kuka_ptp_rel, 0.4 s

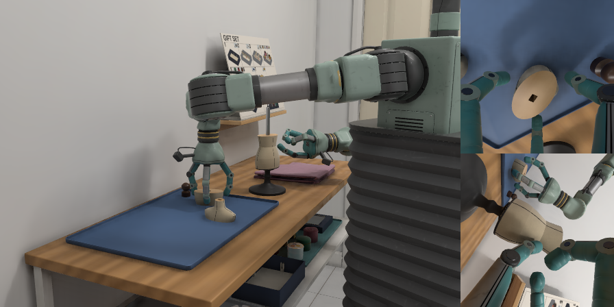R joints 21 17 -36 112 -117 42 129, 469 91 980, 35 94 0, 0 0 100, 10, tips 0 0 147, 16 10 108, -17 10 108. L joints 79 58 -92 98 -126 96 28, 486 360 871, 0 0 -100, 96 29 0, 87, tips 0 51 147, 44 -26 147, -45 -26 147. Torso joints 380. Base. Camera -539 1095 1228, 77 -61 -19, -62 -78 -1

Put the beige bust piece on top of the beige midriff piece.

R: GRIP(9.6)
L: GRIP(80.6)
L: SET_thumb({thumb_x 0.0, thumb_y -4.6, thumb_z 0.0})
L: SET_index({index_x -4.3, index_y 3.2, index_z 0.0})
L: SET_middle({middle_x 3.8, middle_y 3.0, middle_z 0.0})
